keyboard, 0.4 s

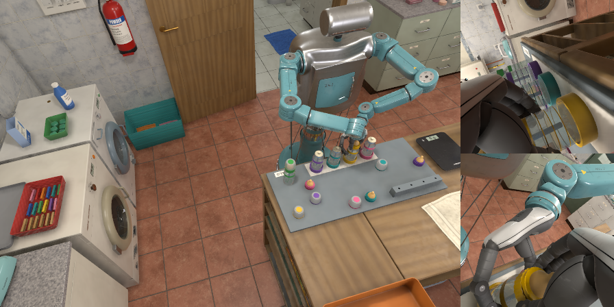R 494 1074 910, -1 100 -1, 75 1 66, 38, tips 14 20 124, 19 73 125, 3 73 125. L 493 1128 910, 6 47 -88, 100 0 7, 43, tips 16 -17 124, 20 -76 125, 3 -74 125. Base. Camera 2063, -7 76 64, 100 9 0

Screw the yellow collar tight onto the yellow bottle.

R> d1 e37 x15 middle 1 -1 0 L> x15
